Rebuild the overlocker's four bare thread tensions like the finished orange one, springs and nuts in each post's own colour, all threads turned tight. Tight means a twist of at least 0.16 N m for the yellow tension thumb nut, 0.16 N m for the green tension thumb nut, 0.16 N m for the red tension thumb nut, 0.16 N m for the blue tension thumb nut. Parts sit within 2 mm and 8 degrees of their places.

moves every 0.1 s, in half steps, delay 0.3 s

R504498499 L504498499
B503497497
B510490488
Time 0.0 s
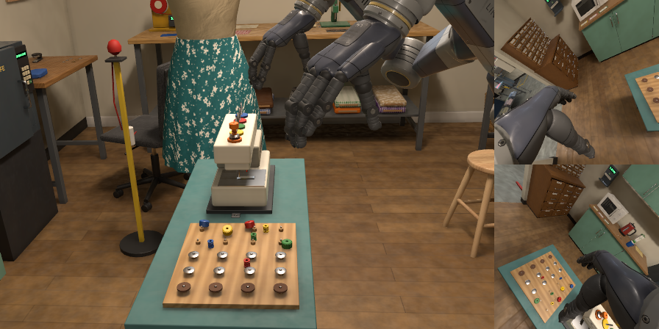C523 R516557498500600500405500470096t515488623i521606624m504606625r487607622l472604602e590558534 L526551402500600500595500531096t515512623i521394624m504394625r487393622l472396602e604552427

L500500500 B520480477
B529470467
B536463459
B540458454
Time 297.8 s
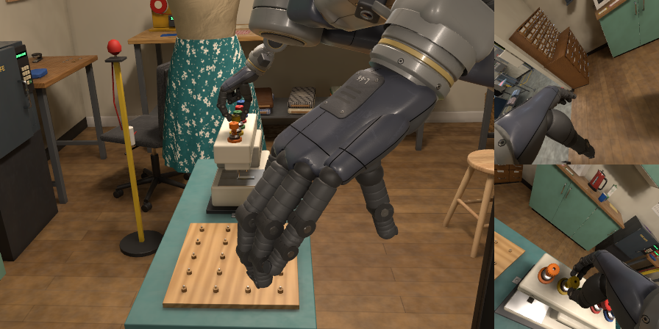C523 R488600578500600500400500508023t515527624i524565625m506566625r490541556l478542551e588524580 L512550334500600500595500531096t515512623i521394624m504394625r487393622l472396602e513512407

Rl501498505
Rm500501500r500499506l500499503
R503498495r500499504l501498503
R513498478l501498503
R521500468r500500502
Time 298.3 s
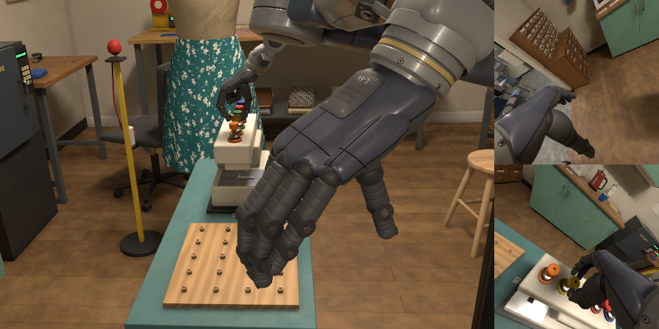C523 R488600578500600500400500508026t515526624i524568625m506567625r490541559l478540555e588524580 L512550334500600500595500531096t515512623i521394624m504394625r487393622l472396602e513512407

R518500491m500499500r500500502l500500502e506494499
R514500521r500500502e508506500
R512500540m500493499r500500502l500500501e506514500
R507500544m499491498r500500502l500500501
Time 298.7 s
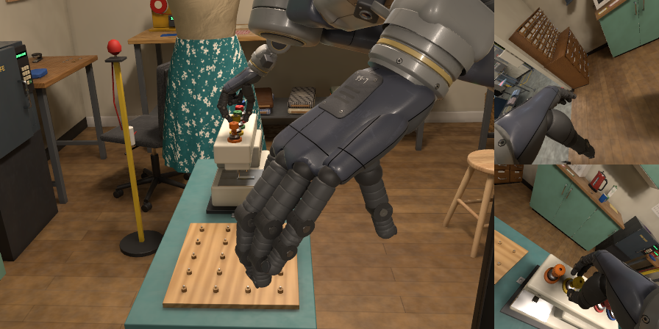C523 R490600575499600500400499508030t515526624i524568625m507574626r490540564l479539558e590522579 L512551334500600500595500531096t515512623i521394624m504394625r487393622l472396602e513512407

R486500534m499492498
R467502515i498494499m500498499
R469500485i499496500m500502501
R487498464i500499500e477484500
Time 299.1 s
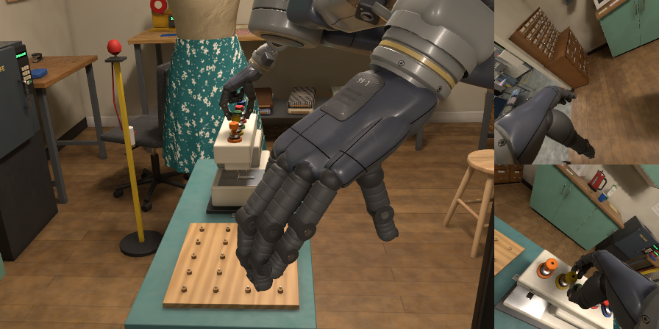C523 R489600582500600500400500508027t515526624i525570626m506566625r490540565l478539559e590525580 L512550333500600500595500531096t515512623i521394624m504394625r487393622l472396602e513512407

R496496453e483474498
R502498450t505503500i500501500
R520496464t507506500
R540498486t505506500
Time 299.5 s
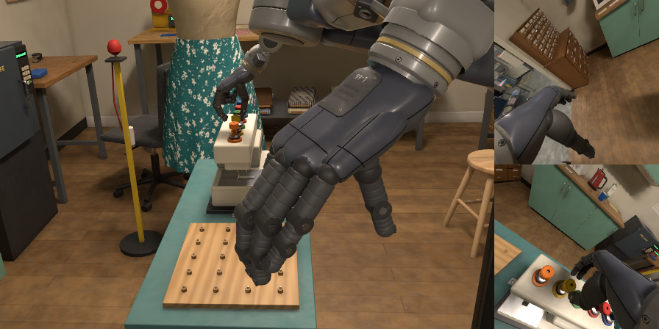C523 R485600578500600500400500508032t509521624i524567625m506568625r490540566l478539559e585523580 L512550334500600500595500531096t515512623i521394624m504394625r487393622l472396602e513512407

R534498514t501501500
R517498535t499500500l501500501
R510502549
R506502548t499499500m499493498e502516501
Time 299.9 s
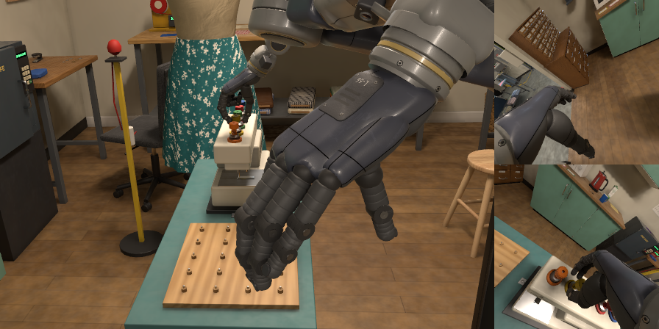C523 R490600574499600500400499508029t516526624i524568625m507573627r490540566l478539559e589521579 L512551333500600500595500531096t515512623i521394624m504394625r487393622l472396602e513512407

R486502534m500493498e482510502
R466502513i498494499m500498499e457506503
R471500485m500501500
R487498464i500499500
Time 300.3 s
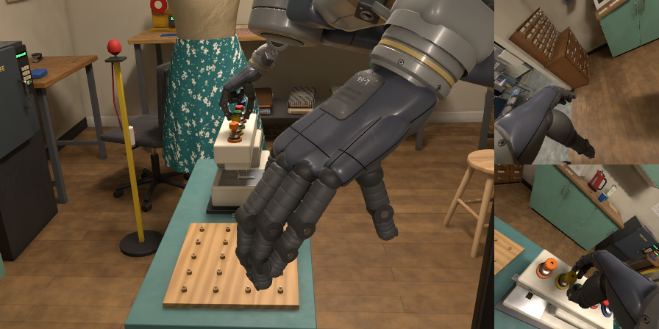C523 R489600582500600500400500508028t515526624i524570626m506567625r490540566l479539560e589525580 L512550334500600500595500531096t515512623i521394624m504394625r487393622l472396602e513511407

R496496453
R502496450t504503500i500501500
R520496464t506507499e508482498
R538498486t504506499e526484498
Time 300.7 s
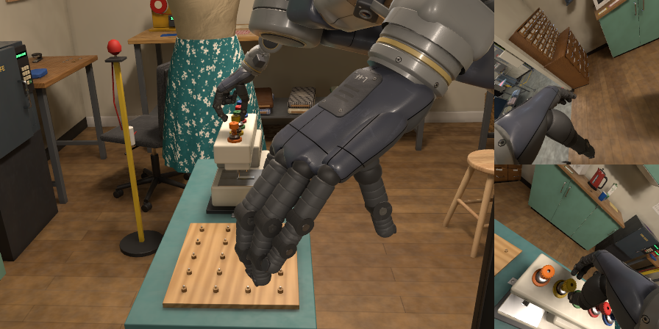C523 R485600578500600500400500508033t510520625i524567625m506568625r490540566l479539560e585523580 L512550334500600500595500531096t515512623i521394624m504394625r487393622l472396602e513512407

R534498514t501501500
R519500534t499499500
R510500547
R506502548m499492498
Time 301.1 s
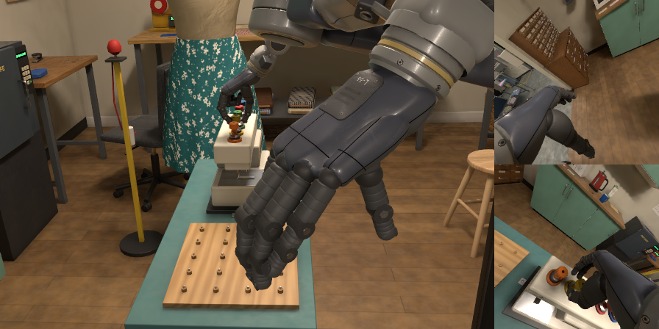C523 R489600574499600500400499508028t516527624i523568625m507572626r490540566l479539560e589520579 L512551333500600500595500531096t515512623i521394624m504394625r487393622l472396602e513512407

R486502534m500493498
R467500515i499494499m500498499e462508503
R471498483m500501501e463492501
R487498464i500499500e479484499
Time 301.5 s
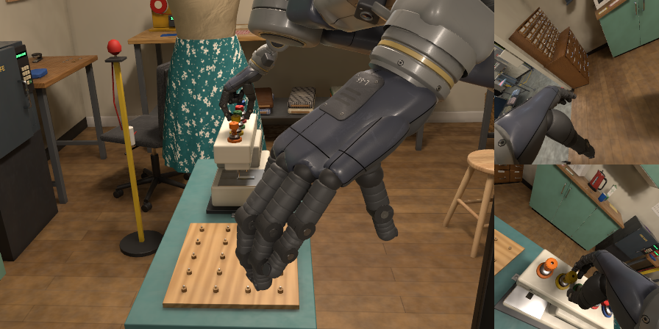C523 R489600582500600500400500508028t515526624i524570626m506567625r490540566l479539560e589525580 L512550334500600500595500531096t515512623i521394624m504394625r487393622l472396602e513512407

R496498453e485478498
R500496451t504503500
R520496464t507507500
R540498488
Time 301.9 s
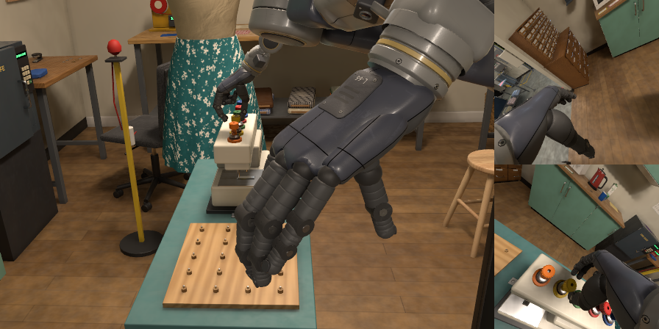C523 R485601578500600500400500508033t510520624i523568625m506568626r490540566l479539560e584522580 L512550334500600500595500531096t515512623i521394624m504394625r487393622l472396602e513512407

R535498516t501501500
R517498535t499499500
R510500547m499496498e511516501
R505502546m499492497e502514501
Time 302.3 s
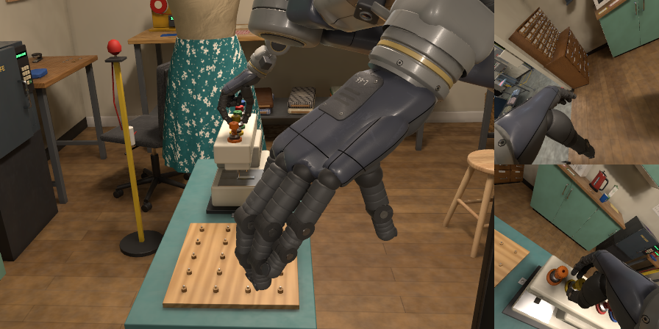C523 R490600574499600500400499508028t516527624i523568625m507572627r490540566l479539560e589520579 L512551333500600500595500531096t515512623i521394624m504394625r487393622l472396602e513512407

R486502534m500493498e480516503
R469500514i499494499m500498500e464510503
R471498485m500501501e463496501
R487498464i500499500e479484499
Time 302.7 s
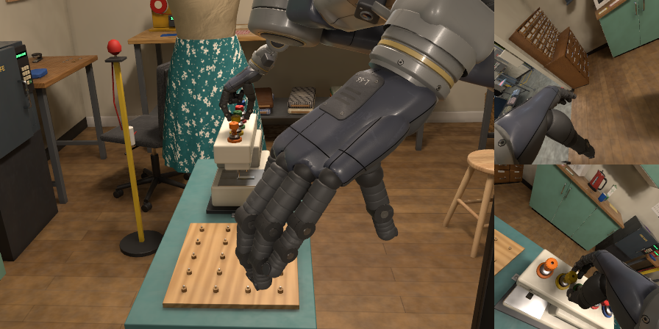C523 R489600582500600500400500508028t515526624i524570626m506567624r490540566l479539560e589524580 L512550334500600500595500531096t515512623i521394624m504394625r487393622l472396602e513512407

R495496454i500501500e483480498
R500496451t504503500e485480498
R520498464t506506500e510482498
R540498488t503506499e528488497
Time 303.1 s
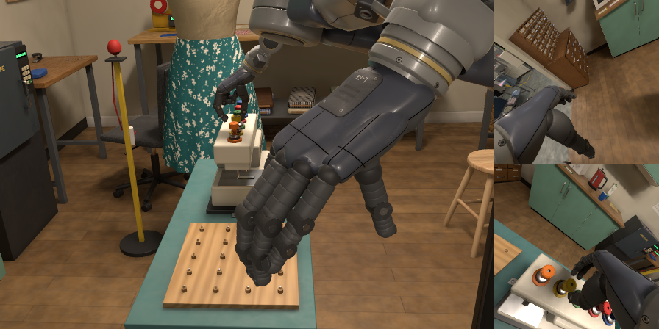C523 R485601576500600500400500508033t511520625i524568625m506567625r490540566l479539560e584522580 L512550334500600500595500531096t515512623i521394624m504394625r487393622l472396602e513512407

R534498514t500501500e529502499
R519498532e519516501
R510500547e515524502
R510502549m499492498e509524502
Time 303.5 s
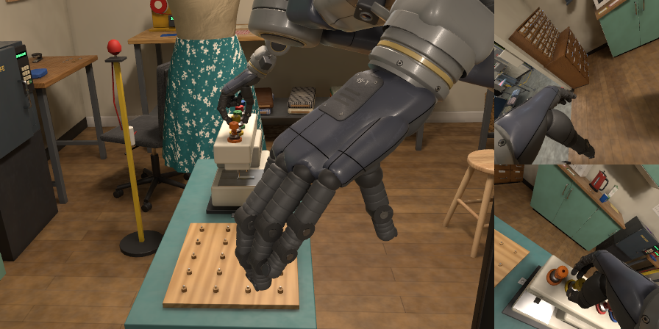C523 R489600574499600500400499508028t516527624i524568625m507572627r490540566l479539560e588519579 L512551333500600500595500531096t515512623i521394624m504394625r487393622l472396602e513512407

R510502532i499497500m499493498e504512501
Ri499493499m500498499e498504500
Ri499491499m500501500
Ri499491499
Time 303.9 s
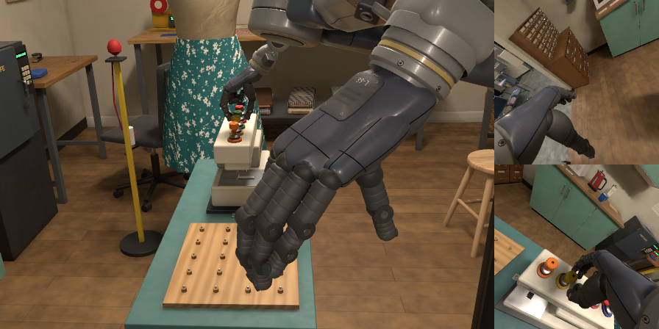C523 R490600582499600500400499508030t515525625i524574626m506566625r490540566l479539560e591523579 L512550334500600500595500531096t515512623i521394624m504394625r487393622l472396602e513512407

Ri499490499
Ri499490498
R506500499i499489498
R492500500
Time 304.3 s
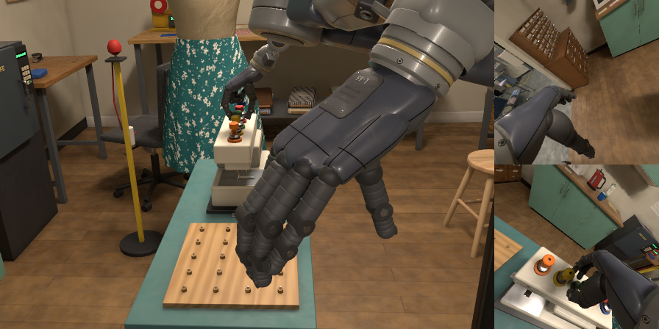C523 R490600582499600500400499508029t515525625i524572626m506568625r490540566l479539560e591523579 L512550334500600500595500531096t515512623i521394624m504394625r487393622l472396602e513512407

R469500500i499489497
R466498488
R480498468i500501500e471484499
R496498458i500506502e479476497
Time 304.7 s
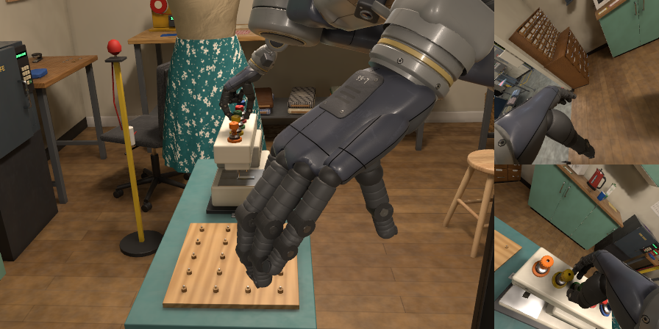C523 R487601583500600500400500508025t515525625i523563624m506568625r490540566l479539560e588524580 L512550334500600500595500531096t515512623i521394624m504394625r487393622l472396602e513512407

R498498451i501507502e485478498
R512496456t506505499e500484498
R533498475t506507499e520484497
R538500505t502503500
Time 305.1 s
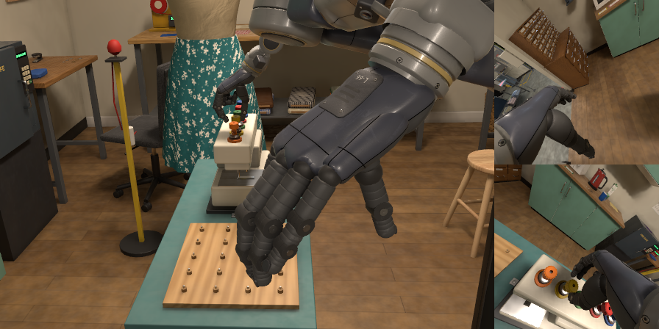C523 R485601576500600500400500508032t511520625i523566625m506568625r490540566l479539560e584520579 L512550334500600500595500531096t515512623i521394624m504394625r487393622l472396602e513512407

R523498527t499500500
R513500542t499499500
R511500551
R496500540m499492498
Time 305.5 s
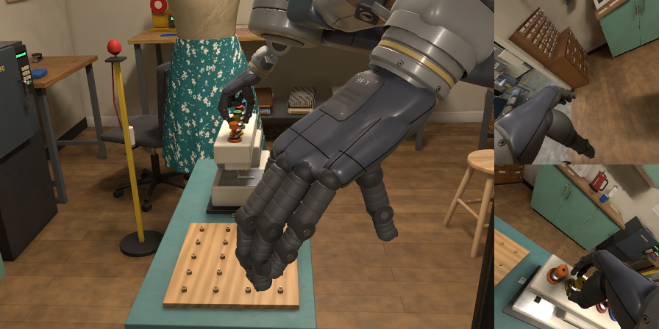C523 R490600575499600500400499508029t516527624i524568625m507573627r490540566l479539560e588519579 L512551333500600500595500531096t515512623i521394624m504394625r487393622l472396602e513512407

R473502523i498494499m500496499e464510503
R466500494i498494499m501500500
R480498470i499499499m500501500
R494498458
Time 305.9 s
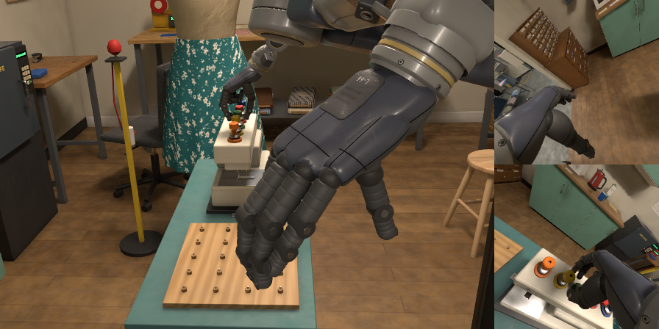C523 R486601583500600500400500508026t515526624i524568625m506566625r490540566l479539560e587524580 L512550334500600500595500531096t515512623i521394624m504394625r487393622l472396602e513512407

R497496449i501501500m500501500
R512496456t506505500
R533498477t505508500e520484497
R538500505t501502500e532490498
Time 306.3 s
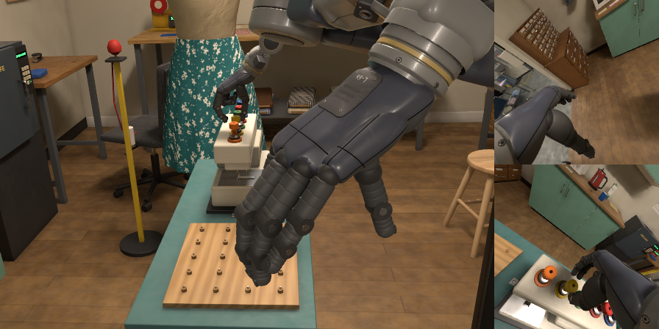C523 R485601576500600500400500508033t511520625i523568625m506568625r490540566l479539560e583520579 L512550334500600500595500531096t515512623i521394624m504394625r487393622l472396602e513512407

R523498527
R513500542t499499500
R511500551m499494499
R495500538m499492498
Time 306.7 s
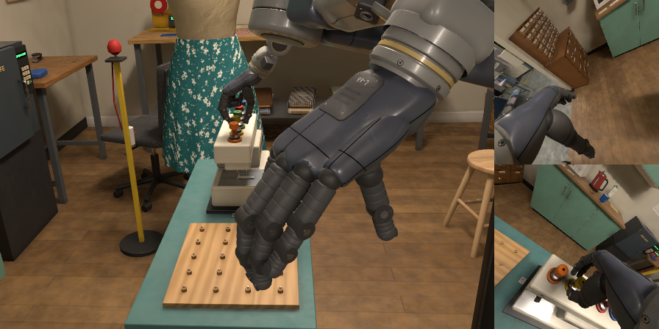C523 R490600575499600500400499508029t516526624i524568625m507573626r490540566l479539560e588519579 L512551333500600500595500531096t515512623i521394624m504394625r487393622l472396602e513512407

R473502523i498494499m499496499
R466500494i498494499m499500500e459502502
R480498470i499499500m500501501e471484499
R493498456e479476497
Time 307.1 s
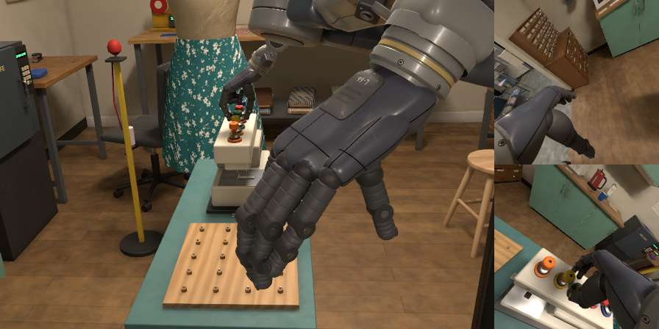C523 R486601583500600500400500508026t515526624i524568625m506567625r490540566l479539560e587524580 L512550334500600500595500531096t515512623i521394624m504394625r487393622l472396602e513512407

R497496449e481478497
R512496456t506505500e497478497
R533496477t506507499e520486497
R540500504t502502499e531498498
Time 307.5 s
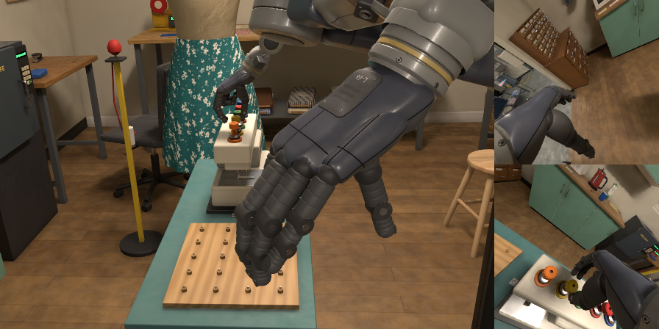C523 R485601576500600500400500508032t511520625i523567625m506568626r490540566l479539560e583519579 L512550334500600500595500531096t515512623i521394624m504394625r487393622l472396602e513512407

R523498527t499500500e527514501
R513500542t499499500e513524503
R509502551m499494498e513524503
R496502540i500499500m499492497e495522503
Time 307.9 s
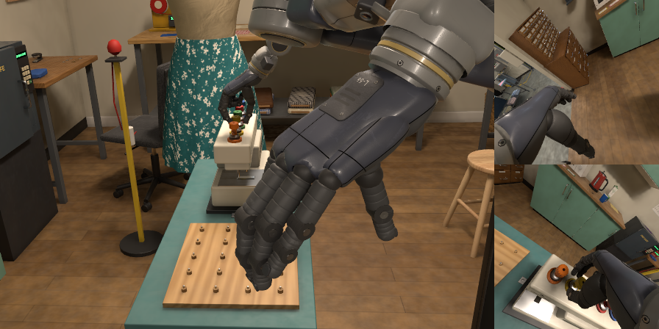C523 R490601574499600500400499508029t516526624i523567625m507573627r490540566l479539560e588519579 L512551333500600500595500531096t515512623i521394624m504394625r487393622l472396602e513512407

R473502523i499495499e470516503
R466500494i499494499m500501500e461500502
R480498470i500499500e471486499
R493496456e479478497
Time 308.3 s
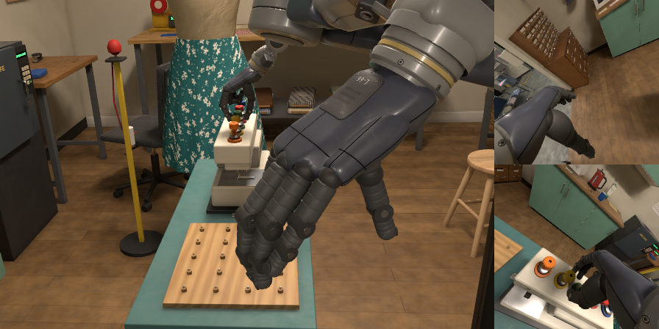C523 R488601583500600500400500508027t515526624i524569625m506566624r490540566l479539560e587523580 L512550334500600500595500531096t515512623i521394624m504394625r487393622l472396602e513512407

R497496449e483476496
R512496458t506505500e497480497
R533498477t505508500e520484497
R538500505t501503500
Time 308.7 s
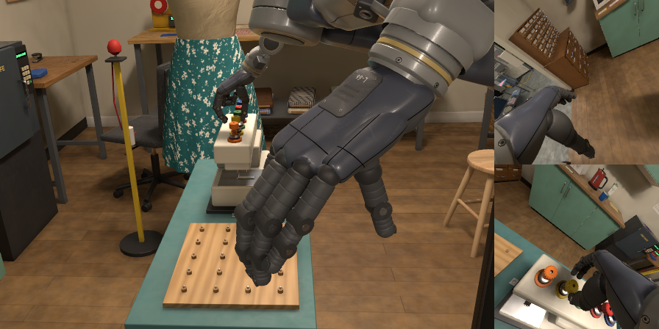C523 R485601575500600500400500508031t513522624i524568625m506568625r490540566l479539560e583519579 L512550334500600500595500531096t515512623i521394624m504394625r487393622l472396602e513512407

R525498527t499500500
R513500542t499499500
R510502549m499494499
R495502538m499492499
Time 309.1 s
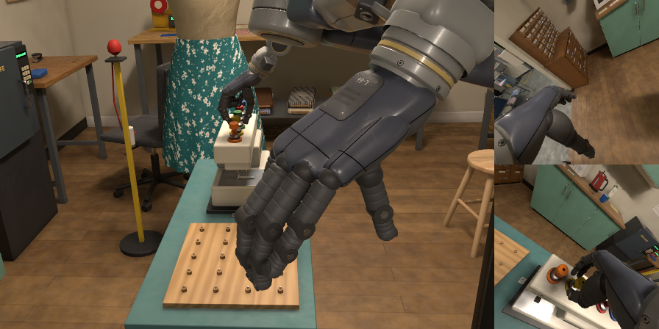C523 R490601575499600500400499508029t516527624i524568625m507574626r490540566l479539560e588518579 L512551333500600500595500531096t515512623i521394624m504394625r487393622l472396602e513512407

R473502523i498494499m500496499e464510503
R466500496i499494499m501500500
R480498470i500499500m500501500
R493496456
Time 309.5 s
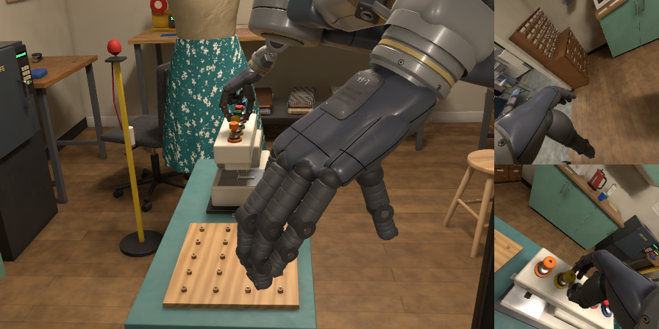C523 R488601583500600500400500508027t515526624i524569625m506567625r490540566l479539560e587522580 L512550334500600500595500531096t515512623i521394624m504394625r487393622l472396602e513512407

R497496449m500501500
R512496458t507505500
R533498475t506508499e522480497
R538498505t502503500e532492498
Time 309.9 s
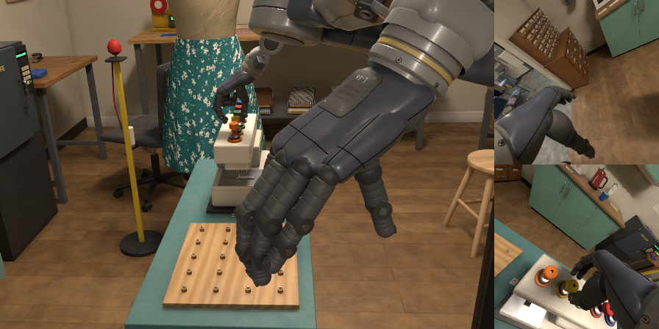C523 R485601576500600500400500508033t511520625i524567625m506568625r490540566l479539560e583519579 L512550334500600500595500531096t515512623i521394624m504394625r487393622l472396602e513512407

R523498527t499500500e527512501
R513500542e513522503
R510502549m499494499e513522503
R510502539m499492498
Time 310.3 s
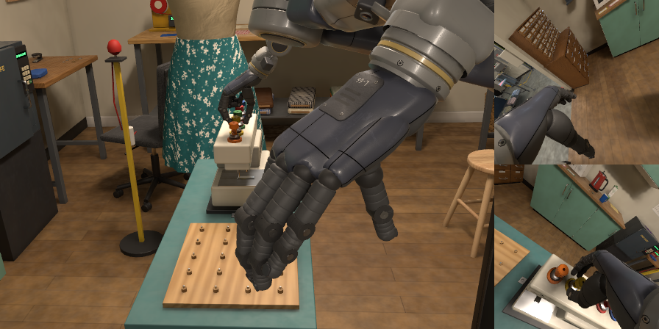C523 R490601575499600500400499508029t516527625i524567625m507573626r490540566l479539560e587518579 L512551333500600500595500531096t515512623i521394624m504394625r487393622l472396602e513512407

hold
R508500506i498492499m499500500
Ri498491498m500501500
Ri498491498
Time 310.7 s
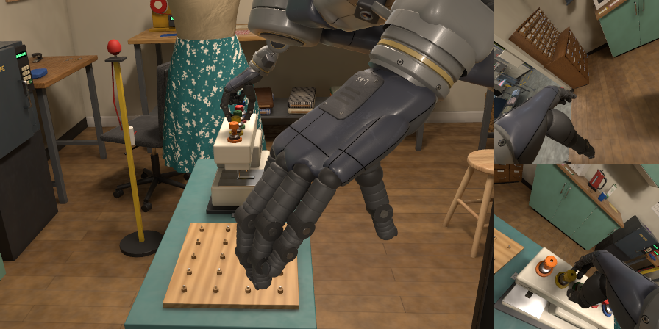C523 R490601582499600500400499508029t515526624i525574626m506566625r490540566l479539560e590521579 L512550334500600500595500531096t515512623i521394624m504394625r487393622l472396602e513512407

Ri499490498m500501500
hold
Ri500490498
hold
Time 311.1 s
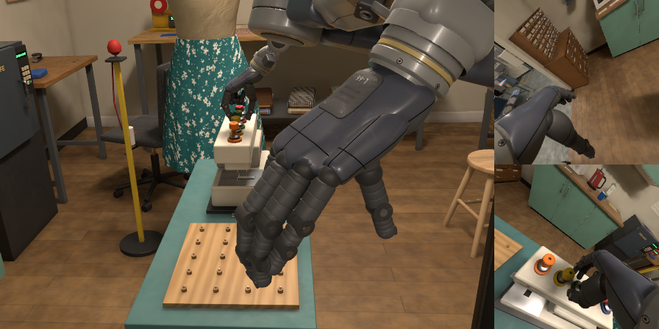C523 R490601583500600500400500509028t515526624i523571626m506568625r490540566l479539560e590521579 L512550334500600500595500531096t515512623i521394624m504394625r487393622l472396602e513512407

Ri500490498
R497498497
R476498496i499490498
R465498490i499491498
